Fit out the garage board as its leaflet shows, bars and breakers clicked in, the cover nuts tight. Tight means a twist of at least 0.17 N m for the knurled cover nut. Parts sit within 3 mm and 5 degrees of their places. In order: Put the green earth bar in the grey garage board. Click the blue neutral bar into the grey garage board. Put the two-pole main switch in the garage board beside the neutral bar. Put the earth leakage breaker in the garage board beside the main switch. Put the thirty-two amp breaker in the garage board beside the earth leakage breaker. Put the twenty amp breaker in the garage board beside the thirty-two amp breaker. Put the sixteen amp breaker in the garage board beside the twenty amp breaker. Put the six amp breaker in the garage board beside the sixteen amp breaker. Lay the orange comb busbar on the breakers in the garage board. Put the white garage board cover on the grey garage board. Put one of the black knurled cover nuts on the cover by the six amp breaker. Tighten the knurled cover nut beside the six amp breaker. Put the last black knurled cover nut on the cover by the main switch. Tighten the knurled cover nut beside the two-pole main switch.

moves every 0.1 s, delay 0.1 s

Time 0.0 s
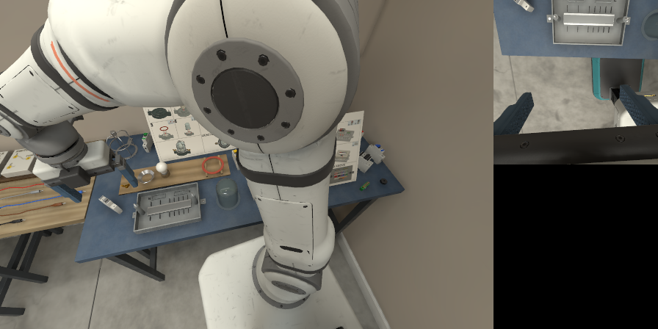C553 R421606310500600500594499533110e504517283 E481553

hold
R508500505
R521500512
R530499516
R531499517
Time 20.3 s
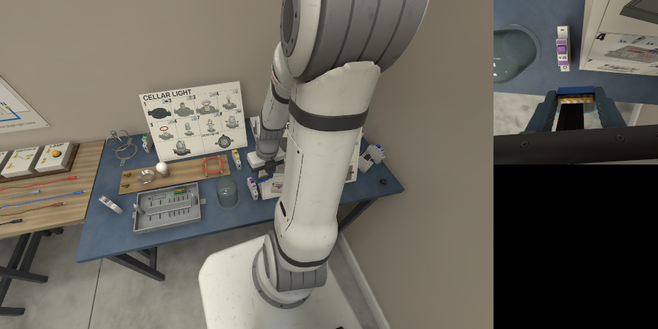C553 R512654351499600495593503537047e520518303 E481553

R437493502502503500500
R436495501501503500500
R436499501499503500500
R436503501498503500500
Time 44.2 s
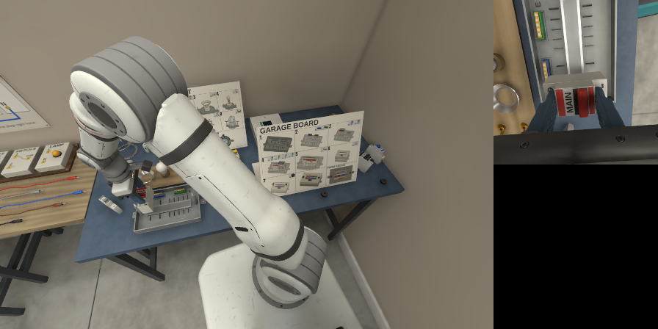C553 R411661336508600502522500402044e467538305 E481553

R501528500
R500521500
R500515500
R501511500
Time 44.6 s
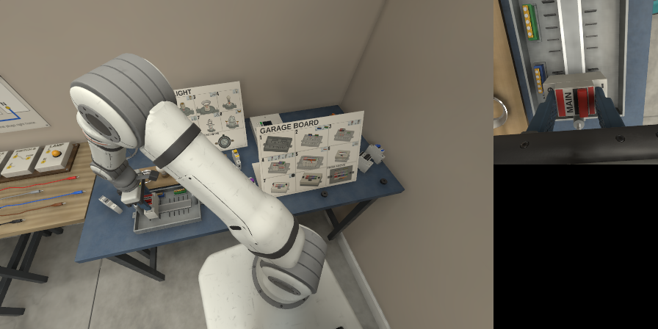C553 R412673336508600502522500402044e461545308 E481553

R501509500
R500509500
R501511500
R501513500
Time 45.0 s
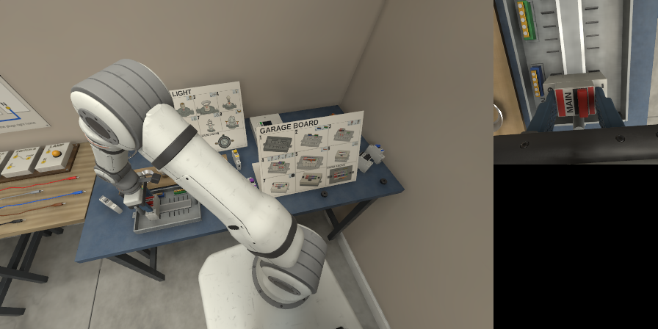C553 R411676336508600502522500402044e459546310 E481553

R501517500
R501517500
hold
hold
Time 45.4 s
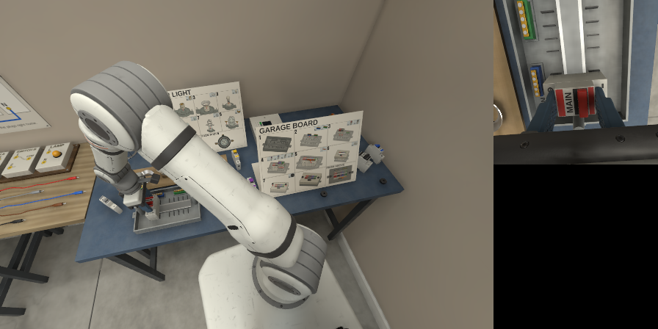C553 R410676337508600502522500402044e458547310 E481553

R502507500
R502499500
R502497500
hold
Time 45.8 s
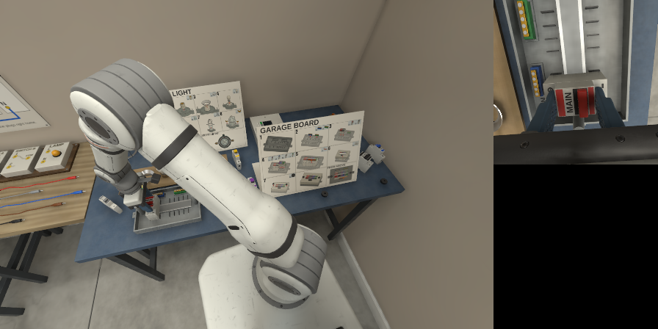C553 R412676336508600502522500402044e460546309 E481553

hold
R501498500
R501499500500500499510
hold
hold
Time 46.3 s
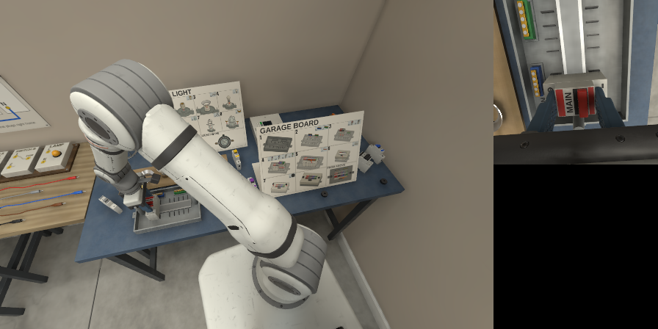C553 R411676336508600502522500402047e459546309 E481553

hold
hold
hold
R501494500
R502486500
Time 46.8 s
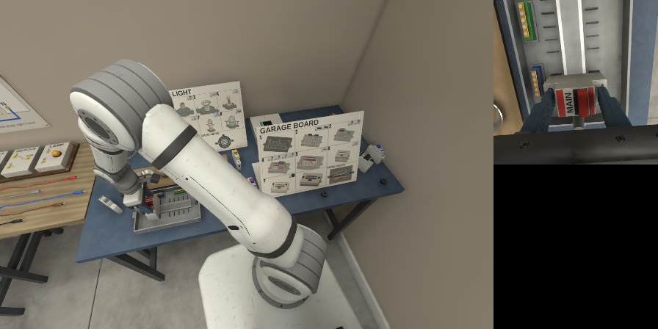C553 R412675336509600502522500402054e460545309 E481553

R511476502
R523471504500499500500
R541475507499497500500
R555482509499496500508
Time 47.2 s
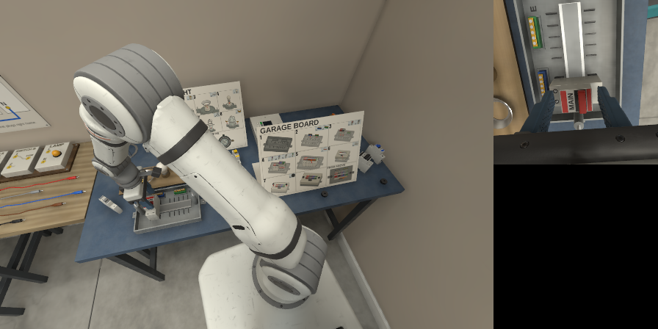C553 R419665337508600502523500403054e470536307 E481553

R561486511500496500500
R562487511500496500500
R562488511499496501500
R562488511499496502500
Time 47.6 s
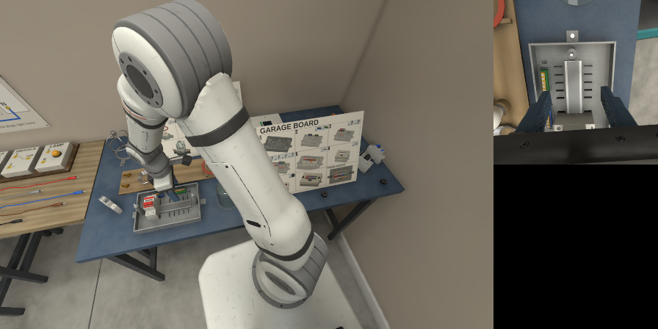C553 R445659342507600501529499404062e488526307 E481553

R562487512500496502500
R562488511500496502500
R562490511499496502500
R562491512499496502500
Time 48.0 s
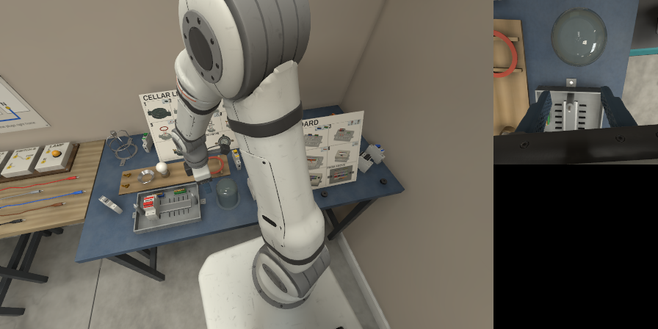C553 R469654346503600501534499406062e502521304 E481553

R563493512500496501500
R563495511500496501500
R564497511500496500500
R564498512500496499500
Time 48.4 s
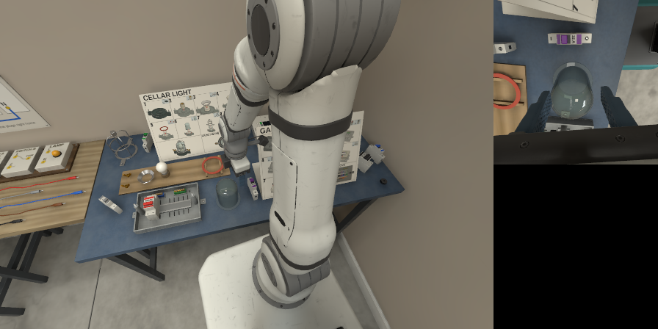C553 R496651351500600500540500408062e516518300 E481553

R564499512500496499500
R565500512500496499500
R565501514500496499500
R564501515500496499500
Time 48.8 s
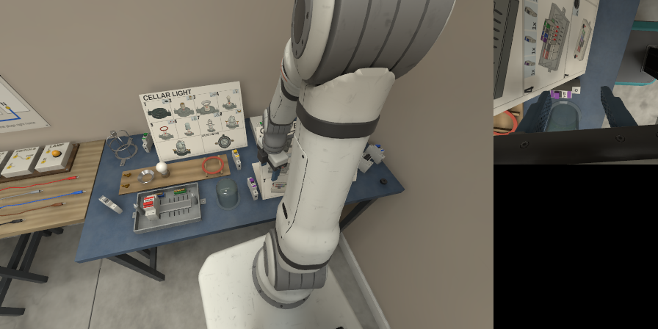C553 R527651356499600499546500411062e527518302 E481553

R564501515500496499500
R564501514499496500500
R563501513497496502500
R563501513496496504500
